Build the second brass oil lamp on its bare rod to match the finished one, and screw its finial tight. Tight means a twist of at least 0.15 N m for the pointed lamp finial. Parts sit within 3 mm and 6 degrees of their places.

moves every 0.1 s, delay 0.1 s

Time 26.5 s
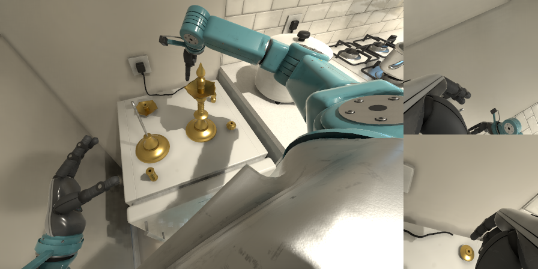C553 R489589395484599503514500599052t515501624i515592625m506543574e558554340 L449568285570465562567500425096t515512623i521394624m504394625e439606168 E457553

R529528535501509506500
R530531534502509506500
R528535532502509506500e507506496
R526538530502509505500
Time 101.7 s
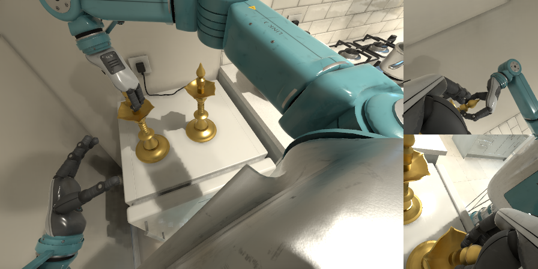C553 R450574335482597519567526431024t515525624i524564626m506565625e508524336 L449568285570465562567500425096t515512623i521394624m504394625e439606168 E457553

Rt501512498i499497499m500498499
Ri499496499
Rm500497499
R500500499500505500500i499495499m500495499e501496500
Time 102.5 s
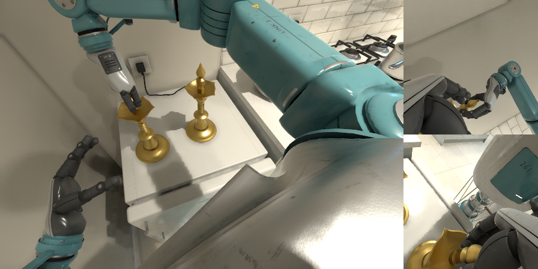C553 R450574335489597524541526412022t515528624i524564625m507565625e509524337 L449568285570465562567500425096t515512623i521394624m504394625e440606168 E457553

R497500499501558500500
R497500500501559500500t501512497i499494499m499495498
R497500501500558501500t501513497m499494498e528493508
R497500501500558501500
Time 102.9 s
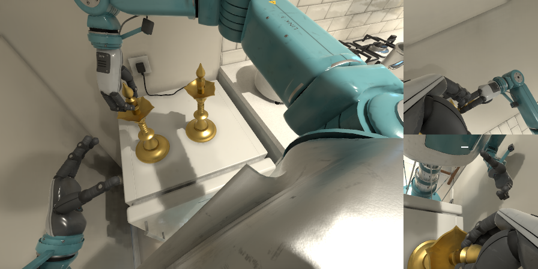C553 R449574335511596524461527412021t515528624i524564625m506565625e518523340 L449568285570465562566500425096t515512623i521394624m504394625e439606168 E457553

R498500502500558501500
R498500503500559501500
R498500503500559500500e516480498
R499500503500558500500
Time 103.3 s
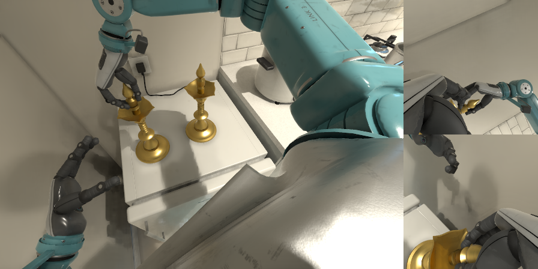C553 R449574335525596508408526472021t515528624i524564626m506565625e529519342 L449568285570465562566500425096t515512623i521394624m504394625e439606168 E457553

R500500503500558500500
R500500503500559500500
R501500503500559500500e490479491
R502500503500559500500
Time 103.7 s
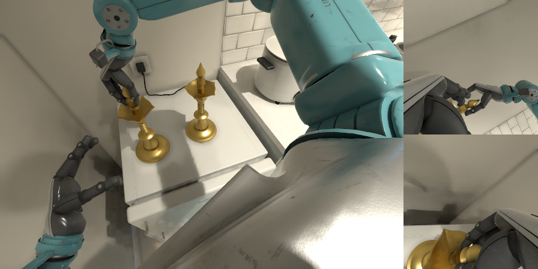C553 R449574335522596486418526551021t515528624i524564626m506565625e531510340 L449568285570465562566500425096t515512623i521394624m504394625e439606169 E457553

R502500503500559500500
R502500502500559500500e475486487
R503500501500559500500
R503500501500559500500
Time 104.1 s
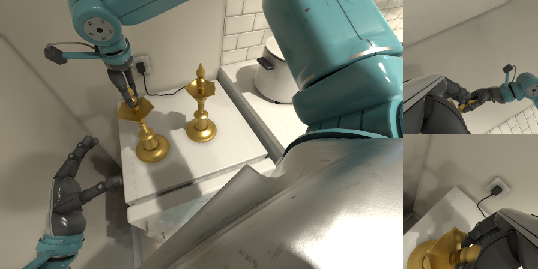C553 R449574335504597474485526595021t515528624i524564626m506565625e523503335 L449568285570465562566500425096t515512623i521394624m504394625e439606168 E457553

R503500500500559499500e474497488
R503500499500558499500
R503500499500558500500t500513496m500495498
R503500499500549500500e482502492
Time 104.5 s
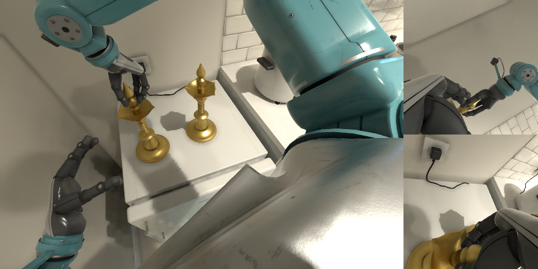C553 R450574335483597480562526574021t515528624i524564626m506565625e513502331 L449568285570465562567500425096t515512623i521394624m504394625e440606168 E457553

R502500499500527500500
R501500499500509500500
hold
hold
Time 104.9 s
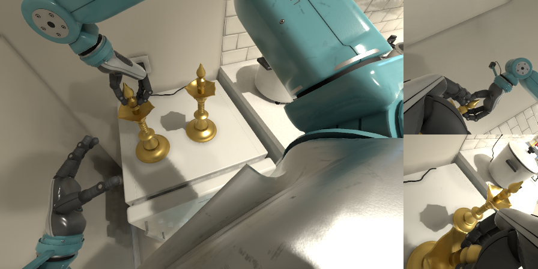C553 R450574335478597488585525547021t515528624i524563626m506564625e508502328 L449568285570465562567500425096t515512623i521394624m504394625e440606168 E457553

Rt500508498i500497499m500497499
R501500500499497500500t500501500i500499500m500499500
R500500500499493500500t500499500i500501500m500501500
R500500500500486501500t500499500i500502500m500502500
R499500501500470501500t500499500i500503500m500503500
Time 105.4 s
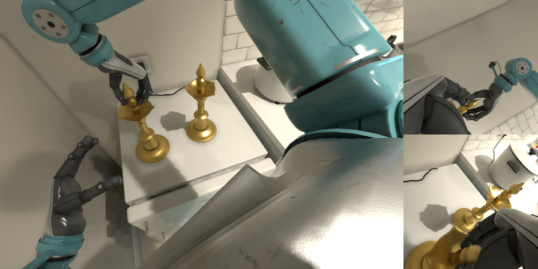C553 R450574335479597487583525550023t515526625i524564626m506565625e508502329 L449568285570465562567500425096t515512623i521394624m504394625e439606168 E457553

R498499501500454500500t499498500i500503500m500503500
R498499502500446500500t499496500i499504500m500503500e521498509
R498500501500444500500t500497500
R498500500499444500500t500499500i500504500m500502500e525502511
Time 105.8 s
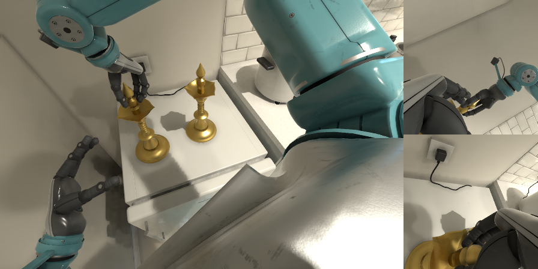C553 R449574335489597477541525588029t515524625i524568626m506568625e514502331 L449568285570465562566500425096t515512623i521394624m504394625e439606168 E457553

R497500500499444500500i500502500
R497500500500445500500
R498500499500445500500e522511511
R499500498500444500500
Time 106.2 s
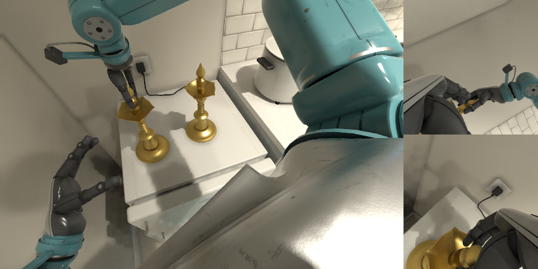C553 R449574335510597476464526590033t515522625i523571626m506570625e524504336 L449568285570465562566500425096t515512623i521394624m504394625e439606168 E457553

R499500498499444500500
R499501498499445500500e511517508
R499500498500445500500
R500500497500444500500
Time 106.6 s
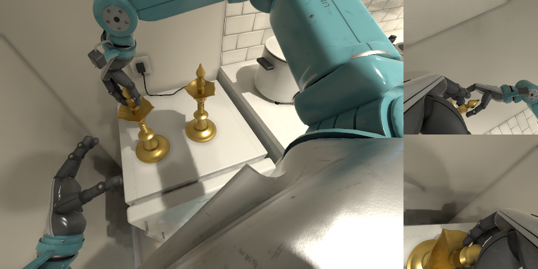C553 R449574335525596491410526535033t515523625i523571626m506570625e531511340 L449568285570465562567500425096t515512623i521394624m504394625e439606168 E457553

R501500498500444500500
R501500498500444500500e488515501
R501500498500444500500
R501500498500444500500
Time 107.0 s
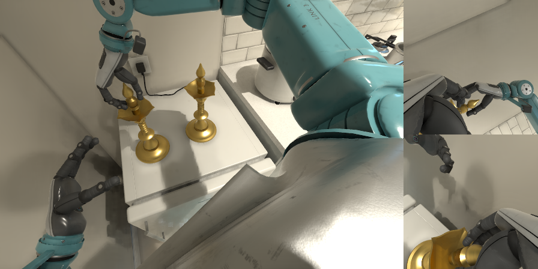C553 R449574335524596512413526458033t515523625i523571626m506570625e529518342 L449568285570465562567500425096t515512623i521394624m504394625e439606168 E457553

R502501498500444500500e475512496
R502501499500444500500
R502500500500444499500e473503491
R503500500500444499500
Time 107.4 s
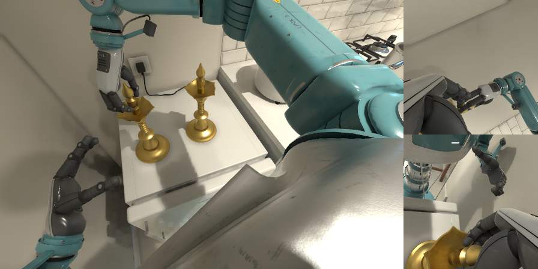C553 R449574334507597525471526408033t515523625i523571626m506570625e519523340 L449568285570465562567500425096t515512623i521394624m504394625e439606168 E457553

R503500500501444500500
R502500501501444500500e481500491
R502500502501448500500
R501500501500467499500
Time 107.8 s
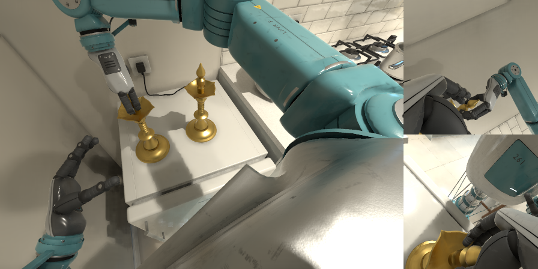C553 R450574334487597522548526416033t515523625i523571626m506570625e510524337 L449568285570465562567500425096t515512623i521394624m504394625e439606168 E457553

R500500500500487499500
hold
hold
Rt500504500i501496500m500498501
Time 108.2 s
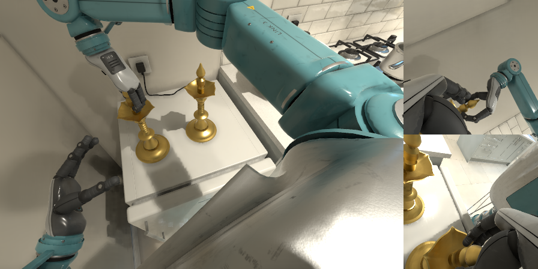C553 R450574334482597517571525434033t515523625i523571626m506570625e507524335 L449568285570465562567500425096t515512623i521394624m504394625e439606168 E457553

Rt500506500i501494500m500496501
Ri500494500m500495500
Rt500502500i500494500m500494500
Rt501500500m500494500
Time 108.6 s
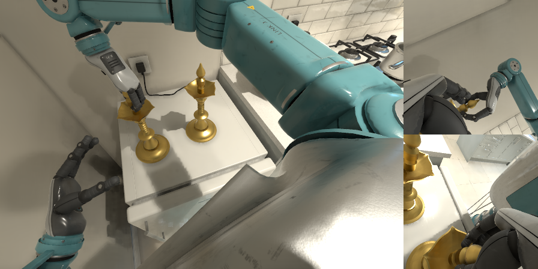C553 R450574335482597518571525434025t515526625i524566626m506566626e507524335 L449568285570465562567500425096t515512623i521394624m504394625e439606168 E457553

Ri500499500m500494500
Rt501507499i499496499m500499499
Rt501512497i499495498m500498498
R500500501500503501500t500513497i499494498m500497498
R500500500500514501500i499493498m500495498e504497502
